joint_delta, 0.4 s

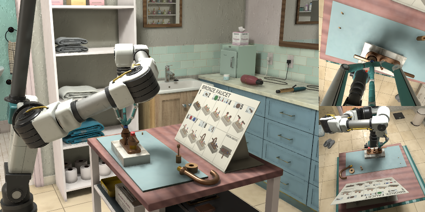R joints 128 31 -90 102 -65 98 -3, 447 -28 145, 0 0 -100, -23 -97 0, 0, tips 0 -6 200, 5 3 201, -5 3 201. Torso joints 191. Base. Camera -34 -1403 581, 41 88 -25, 91 -42 -1

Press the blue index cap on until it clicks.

R490501495508490491503500t500505498i492495496m509495496
